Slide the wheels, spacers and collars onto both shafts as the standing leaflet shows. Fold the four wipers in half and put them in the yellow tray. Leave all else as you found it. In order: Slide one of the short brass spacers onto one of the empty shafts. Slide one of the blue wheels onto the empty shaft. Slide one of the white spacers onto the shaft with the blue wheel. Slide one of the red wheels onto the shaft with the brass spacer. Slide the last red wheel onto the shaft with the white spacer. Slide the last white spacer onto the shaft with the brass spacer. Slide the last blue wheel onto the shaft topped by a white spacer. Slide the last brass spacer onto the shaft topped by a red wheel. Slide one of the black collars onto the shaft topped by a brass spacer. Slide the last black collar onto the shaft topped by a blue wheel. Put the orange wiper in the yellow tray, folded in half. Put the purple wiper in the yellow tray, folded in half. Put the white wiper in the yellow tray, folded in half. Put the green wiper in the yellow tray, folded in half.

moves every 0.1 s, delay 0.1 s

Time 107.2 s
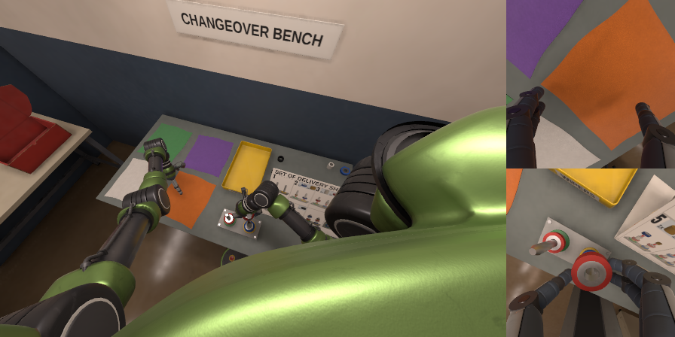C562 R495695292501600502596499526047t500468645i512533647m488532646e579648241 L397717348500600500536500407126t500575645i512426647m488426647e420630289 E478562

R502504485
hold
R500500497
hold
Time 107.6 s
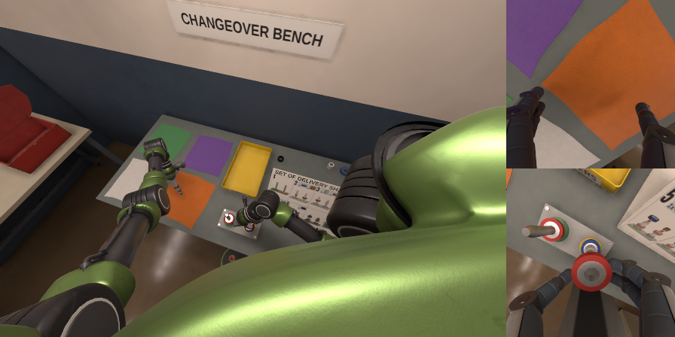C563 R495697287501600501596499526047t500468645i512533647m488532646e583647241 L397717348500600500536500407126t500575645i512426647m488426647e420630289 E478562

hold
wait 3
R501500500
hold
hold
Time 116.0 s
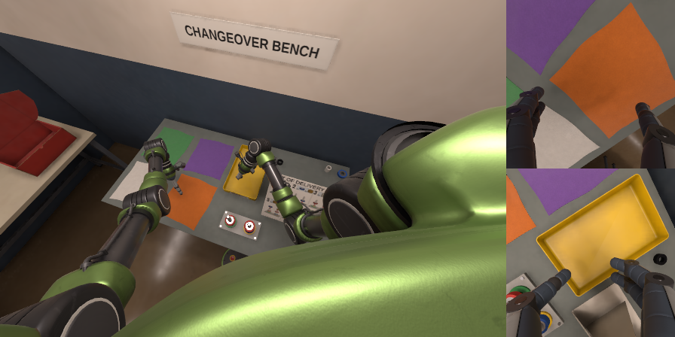C563 R494704357495597523569487571056t500463645i512536647m488536646e542657278 L398717348500600500536500407126t500575645i512426647m488426647e420630288 E478562

R527505548510482495500
R529505546510482495500
R530505543510482494500
R531505539510482494500
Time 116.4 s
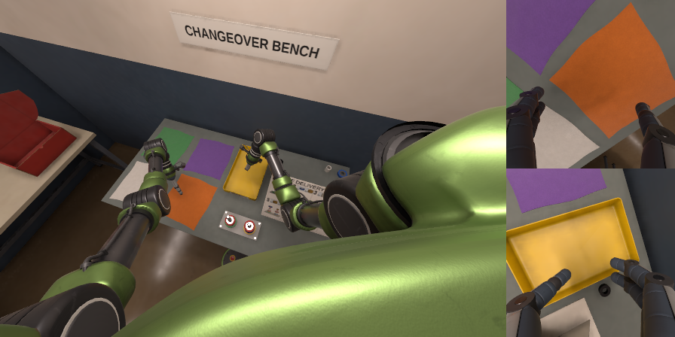C563 R504706373495594533551474582056t500463645i512536647m488536646e541655287 L398717348500600500536500407126t500575645i512426647m488426647e420630288 E478562

R532506535510482494500
R532506530510482494500
R532506524511482494500
R531507518510482494500
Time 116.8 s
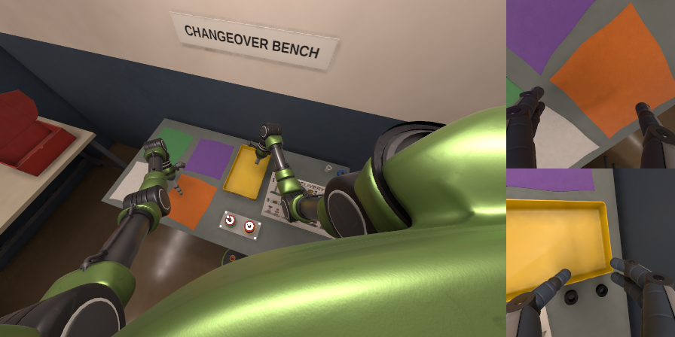C563 R515708386493590542531462587056t500463645i512536647m488536646e542654292 L398717347500600500536500407126t500575645i512426647m488426647e420631288 E478562

R530507512505482493500
R531507508500482492500
R533506505497483490500
R535507503495483489500
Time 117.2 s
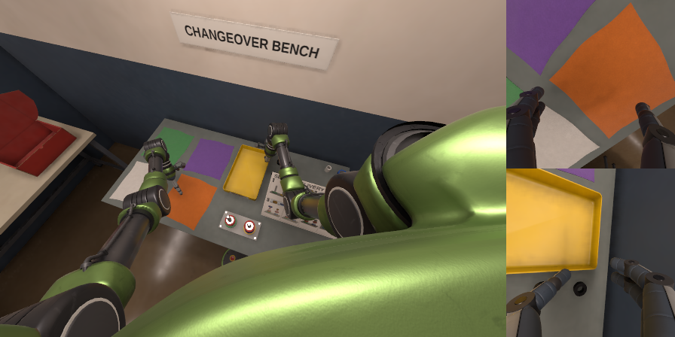C563 R525711390490589545508456589056t500463645i512536647m488536646e543653295 L398717347500600500536500407126t500575645i512426647m488426647e420630288 E478562

R538508500494483489500
R541508499494483489500
R544507498494483489500
R546508497494483488500
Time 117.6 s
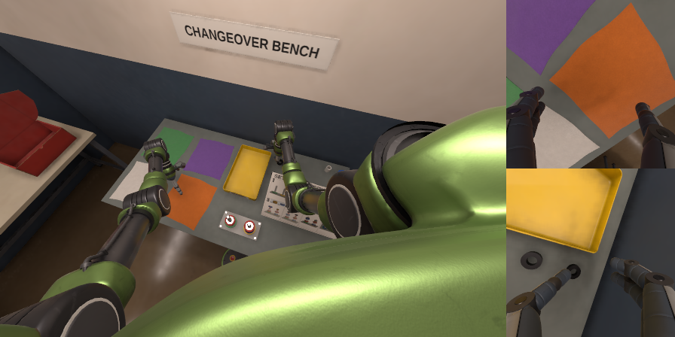C563 R538714390493593537485462591056t500463645i512536647m488536646e545651299 L398717347500600500536500407126t500575645i512426647m488426647e420630288 E478562

R547508496494483488500
R548508495494482489500
R548508494494482489500
R549508494494483489500
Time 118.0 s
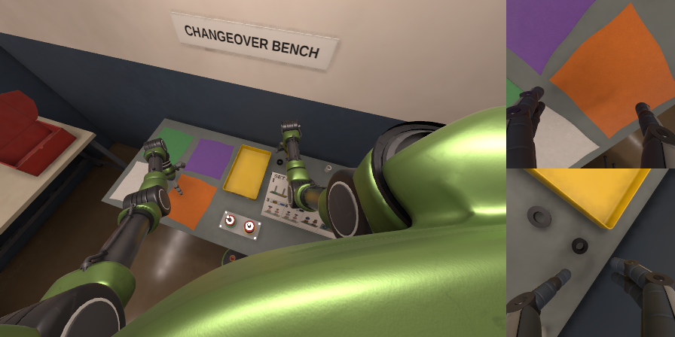C563 R554717389498596529462472588056t500463645i512536647m488536646e548650302 L398717347500600500536500407126t500575645i512426647m488426647e420631288 E478562

R548508494494483490500
R549508494494482492500
R549508494494481494500
R551508493494480496500
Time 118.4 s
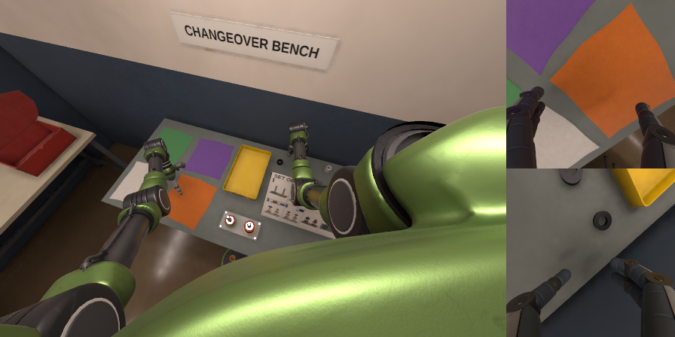C563 R571720387502597522442483579056t500463645i512536647m488536646e551650303 L398717347500600500536500407126t500575645i512426647m488426647e420631288 E478562

R552508492494480497500
R553508492494480498500
R553508492494480498500
R554508492494480498500
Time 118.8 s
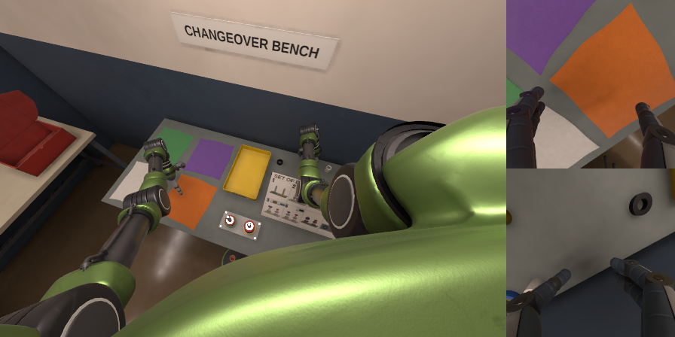C563 R586723384500599516426490567056t500463645i512536647m488536646e555649304 L398717347500600500536500407126t500575645i512426647m488426647e420630288 E478562

R555508491494480498500
R556508490493480498500
R557508490494480498500
R557508490494480497500
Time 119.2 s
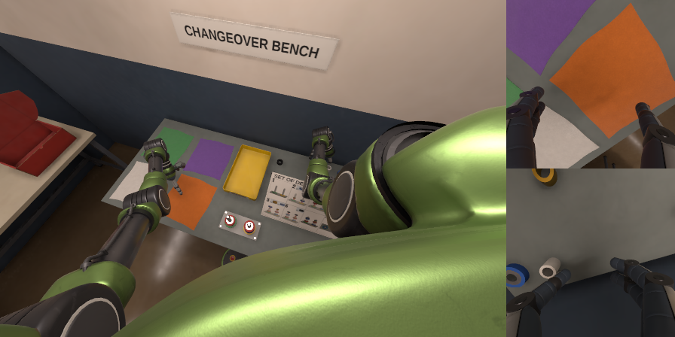C563 R607726381499600507411496545056t500463645i512536647m488536646e564646307 L398717347500600500536500407126t500575645i512426647m488426647e420630288 E478562

R549506491495483498500
R539504492496487498500
R523502494
R510501496499496499500
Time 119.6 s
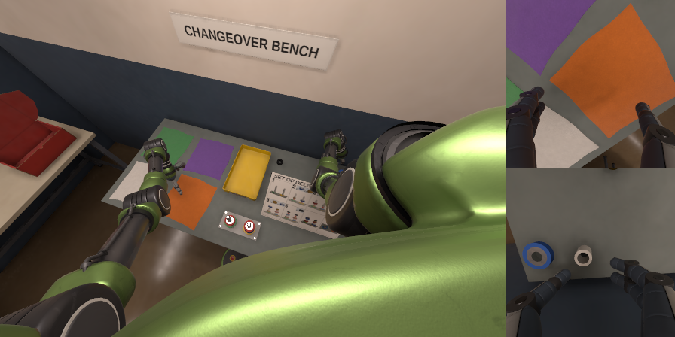C563 R623729378499600500404499528056t500463645i512536647m488536646e570643310 L397717347500600500536500407126t500575645i512426647m488426647e420630288 E478562

R502499498500499499500
hold
hold
hold
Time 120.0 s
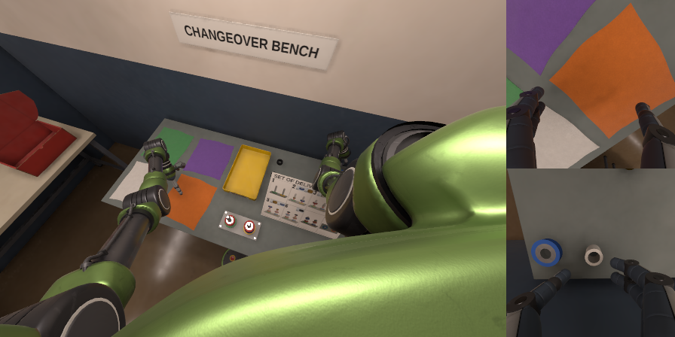C563 R625729377500600500403500526056t500463645i512536647m488536646e570643310 L397717347500600500536500407126t500575645i512426647m488426647e420630288 E478562

hold
hold
R498498498
hold
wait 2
